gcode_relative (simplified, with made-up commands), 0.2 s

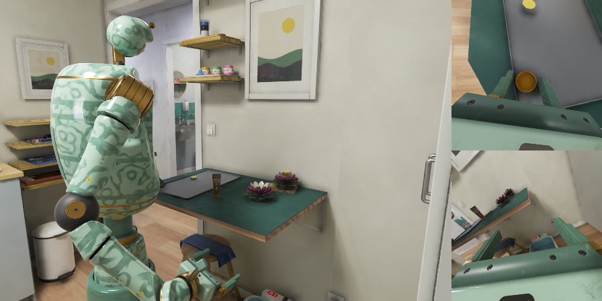R 252 -361 -8, 87 48 -7, 44 -84 -32, 110. L 239 414 29, 65 13 -75, 19 -98 -1, 54. Base. Camera -46 -1071 474, 40 90 -18, 91 -41 0

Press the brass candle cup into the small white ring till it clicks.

G4 P0
